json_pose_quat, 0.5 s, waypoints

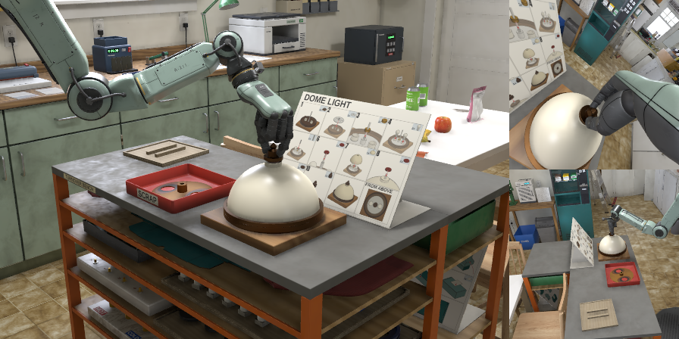R 653 -157 198, 0 1 -100, 49 -87 -1, 10, tips 18 36 148, 21 75 150, 8 54 75, -14 51 68. Base. Camera 147 -1456 606, 32 90 -31, 94 -33 -1
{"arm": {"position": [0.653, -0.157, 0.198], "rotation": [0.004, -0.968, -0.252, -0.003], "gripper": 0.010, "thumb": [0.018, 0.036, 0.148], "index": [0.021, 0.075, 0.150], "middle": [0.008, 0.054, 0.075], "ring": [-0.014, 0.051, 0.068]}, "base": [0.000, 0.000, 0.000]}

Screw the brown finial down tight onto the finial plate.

{"arm": {"position": [0.651, -0.156, 0.198], "rotation": [-0.001, -0.994, 0.107, 0.001], "gripper": 0.000, "thumb": [0.024, 0.052, 0.143], "index": [0.024, 0.059, 0.144]}}
